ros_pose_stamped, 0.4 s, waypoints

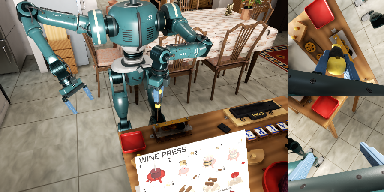R 339 -351 178, 36 36 -86, 71 -70 0, 110. L 491 -9 261, 1 0 -100, -71 71 -1, 32. Base. Camera 1154 -261 816, -76 21 -61, 28 96 -1
right_pose: {position: {x: 0.3387, y: -0.3509, z: 0.1775}, orientation: {x: -0.890, y: -0.371, z: -0.246, w: 0.102}}
right_gripper: {position: 0.1100}
left_pose: {position: {x: 0.4910, y: -0.0085, z: 0.2608}, orientation: {x: -0.383, y: 0.924, z: -0.001, w: 0.005}}
left_gripper: {position: 0.0319}
base: {forward: 0.0000, left: 0.0000, turn_left: 0.000}

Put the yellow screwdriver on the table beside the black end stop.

right_pose: {position: {x: 0.3387, y: -0.3509, z: 0.1773}, orientation: {x: -0.890, y: -0.371, z: -0.246, w: 0.102}}
left_pose: {position: {x: 0.4908, y: -0.0085, z: 0.2610}, orientation: {x: 0.054, y: 0.999, z: 0.001, w: 0.003}}
left_gripper: {position: 0.0002}
base: {forward: 0.0001, left: -0.0001, turn_left: 0.000}
